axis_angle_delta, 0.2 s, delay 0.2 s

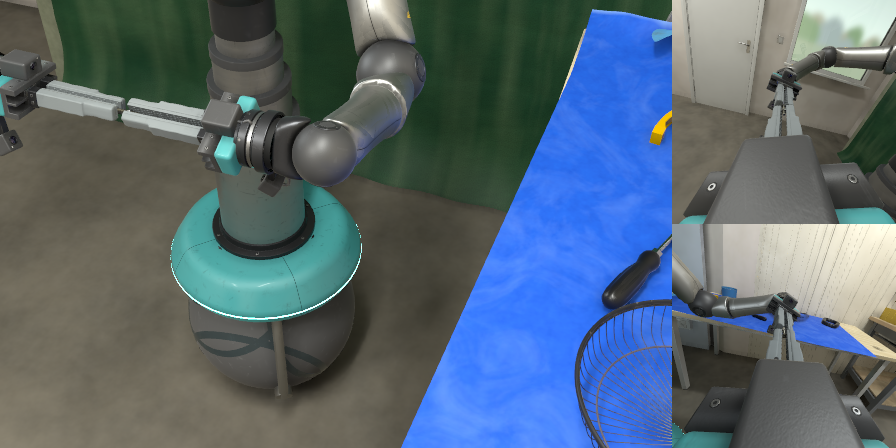R 418 42 210, 0 100 -1, 99 1 14, 6. L 417 77 210, 1 -100 0, -94 -1 35, 6. Camera 1119 605 823, -68 -28 -68, -36 93 -2

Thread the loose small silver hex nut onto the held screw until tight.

right position: 0.1 0.1 0.0; rotation: 0.00 1.00 0.00 54.4; gripper: 0.0
left position: -0.1 -0.1 0.0; rotation: 0.01 -1.00 -0.01 54.5; gripper: 0.0
